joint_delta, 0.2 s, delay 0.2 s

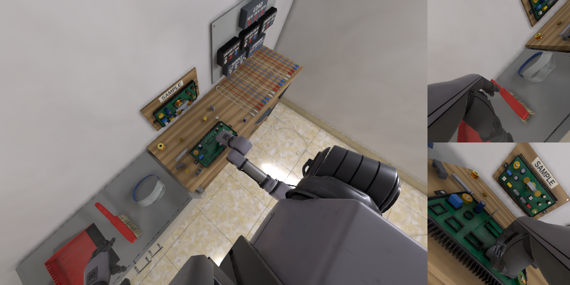R joints -22 3 111 -5 -46 -1, 368 -309 857, 9 -15 -98, 99 6 9, 11, tips 15 33 124, 21 59 125, 5 58 125, -12 43 56, -28 40 51. L joints -35 46 131 16 -51 25, 345 373 975, 6 7 -100, -98 17 -5, 96, tips 15 12 123, 26 -105 124, 5 -106 125, -16 -106 122, -40 -102 103. Torso joints 578. Base. Camera 197 -42 1665, 24 -27 -93, -75 -66 0

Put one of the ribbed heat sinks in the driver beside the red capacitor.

R496502544504460497508t500497500i500505500m500505500r500499502l500500502 B500500500
